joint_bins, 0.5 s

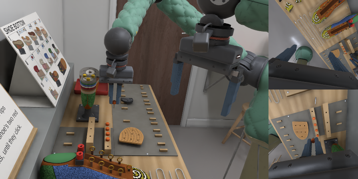R joints -24 128 19 111 -61 70 -19, 677 -461 149, -1 0 -100, 75 -66 -1, 13. L joints 115 14 -91 82 -67 98 -110, 770 -115 318, 0 0 -100, 0 -100 0, 110. Torso joints 528. Camera 1215 81 524, -70 -59 -40, -67 73 10

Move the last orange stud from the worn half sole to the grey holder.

80 151 150 109 128 104 137 0 128 128 128 129 128 128 129 255 130
